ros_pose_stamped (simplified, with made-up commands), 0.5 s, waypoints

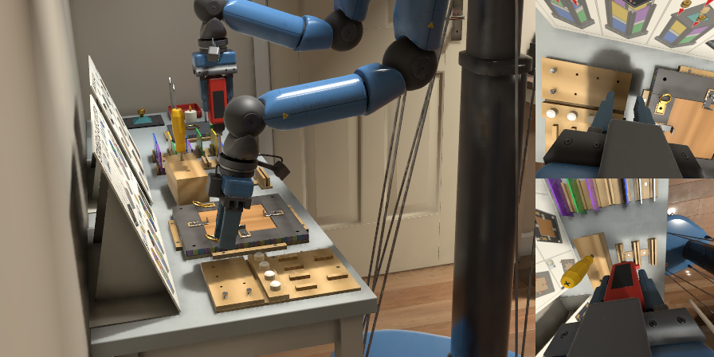R 478 -158 200, 0 0 -100, -99 -16 0, 46. L 494 297 60, 22 3 -97, 13 -99 0, 36. Base. Camera 525 1508 585, -9 -94 -33, -99 11 -5
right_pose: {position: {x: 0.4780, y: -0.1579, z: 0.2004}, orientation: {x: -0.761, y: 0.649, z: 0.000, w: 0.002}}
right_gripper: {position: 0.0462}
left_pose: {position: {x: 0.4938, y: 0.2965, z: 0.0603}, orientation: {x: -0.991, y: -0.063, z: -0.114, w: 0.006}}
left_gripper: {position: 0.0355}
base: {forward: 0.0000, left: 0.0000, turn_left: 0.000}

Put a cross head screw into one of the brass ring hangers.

right_pose: {position: {x: 0.4780, y: -0.1577, z: 0.2013}, orientation: {x: -0.762, y: 0.648, z: 0.000, w: -0.002}}
right_gripper: {position: 0.0367}
left_pose: {position: {x: 0.4717, y: 0.4204, z: 0.0570}, orientation: {x: -0.984, y: -0.061, z: -0.167, w: 0.011}}
base: {forward: 0.0001, left: -0.0001, turn_left: 0.000}
